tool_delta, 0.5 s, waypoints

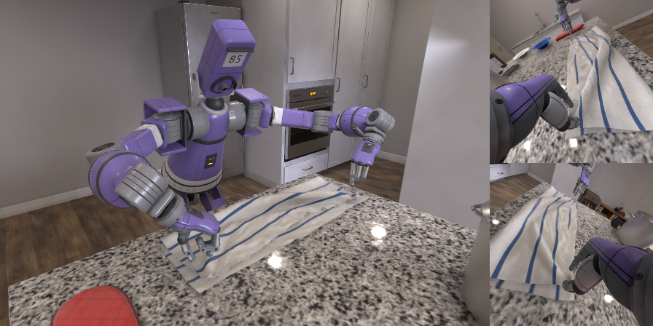R -105 411 545, -4 100 6, 91 1 41, 13, tips 15 27 124, 15 67 125, 6 43 74, -10 40 66. L 368 411 931, -11 99 7, 56 0 83, 13, tips 15 -27 124, 15 -67 125, 6 -43 74, -10 -40 66. Camera 476, -1 34 94, 100 2 0

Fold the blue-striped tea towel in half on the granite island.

R503499496500499500501t500500500i500500500m500500500r500500500 L503501496500495501499t500501500i500500500m500500500r500500499
